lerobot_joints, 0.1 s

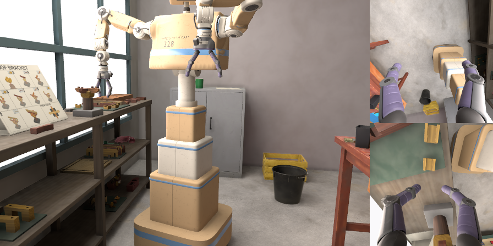R joints 3 115 -63 129 -26 -9 16, 114 -516 923, 0 0 -100, -1 100 0, 44, tips 0 -31 146, 0 30 147. L joints 110 34 -105 96 -84 15 -119, 410 273 1066, 0 0 -100, 0 -100 0, 126, tips 0 75 146, 0 -74 147. Torso joints 592. Base. Camera 1616 779 1078, -89 -43 -17, -44 90 1
{"right_j1.pos": 2.9, "right_j2.pos": 115.5, "right_j3.pos": -63.5, "right_j4.pos": 129.2, "right_j5.pos": -26.4, "right_j6.pos": -9.4, "right_j7.pos": 16.2, "right_grip.pos": 35, "right_thumb_x.pos": 0.0, "right_thumb_y.pos": -30.7, "right_thumb_z.pos": 146.3, "right_index_x.pos": 0.0, "right_index_y.pos": 30.1, "right_index_z.pos": 147.0, "left_j1.pos": 109.7, "left_j2.pos": 34.2, "left_j3.pos": -105.4, "left_j4.pos": 96.2, "left_j5.pos": -83.8, "left_j6.pos": 15.3, "left_j7.pos": -119.2, "left_grip.pos": 100, "left_thumb_x.pos": 0.0, "left_thumb_y.pos": 74.5, "left_thumb_z.pos": 146.0, "left_index_x.pos": 0.0, "left_index_y.pos": -74.0, "left_index_z.pos": 146.6, "t1.pos": 591.9, "forward.pos": 0.0, "left.pos": 0.0, "turn_left.pos": 0.0}

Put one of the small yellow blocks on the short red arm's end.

{"right_j1.pos": 2.6, "right_j2.pos": 112.9, "right_j3.pos": -74.0, "right_j4.pos": 126.6, "right_j5.pos": -17.2, "right_j6.pos": -12.1, "right_j7.pos": 11.0, "right_grip.pos": 34, "right_thumb_x.pos": 0.0, "right_thumb_y.pos": -29.8, "right_thumb_z.pos": 146.2, "right_index_x.pos": 0.0, "right_index_y.pos": 29.6, "right_index_z.pos": 147.0, "left_j1.pos": 109.7, "left_j2.pos": 34.2, "left_j3.pos": -105.4, "left_j4.pos": 96.1, "left_j5.pos": -83.8, "left_j6.pos": 15.3, "left_j7.pos": -119.2, "left_grip.pos": 100, "left_thumb_x.pos": 0.0, "left_thumb_y.pos": 74.5, "left_thumb_z.pos": 146.0, "left_index_x.pos": 0.0, "left_index_y.pos": -74.0, "left_index_z.pos": 146.6, "t1.pos": 591.9, "forward.pos": -0.2, "left.pos": -0.2, "turn_left.pos": 0.0}
